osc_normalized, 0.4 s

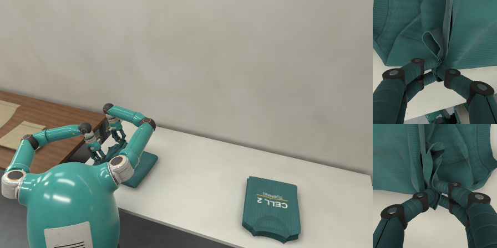R 543 -239 92, -15 -20 -97, 60 76 -25, 0, tips 0 -6 146, 12 8 147, -12 9 147. L 379 -112 88, -17 -22 -96, -59 -76 28, 0, tips 0 10 145, 12 -4 146, -12 -4 146. Base. Camera -970 -295 1319, 78 -19 -60, -23 -97 2

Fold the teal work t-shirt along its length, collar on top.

[0.132, 0.156, -0.166, -0.086, 0.081, -0.003, 1.00, 0.000, 0.000, 0.000, 0.000, 0.000, 0.000, 0.000, 0.000, 0.000, 0.135, 0.157, -0.181, -0.090, 0.081, -0.013, 1.00, 0.000, 0.000, 0.000, 0.000, 0.000, 0.000, 0.000, 0.000, 0.000, 0.000, 0.000, 0.000]
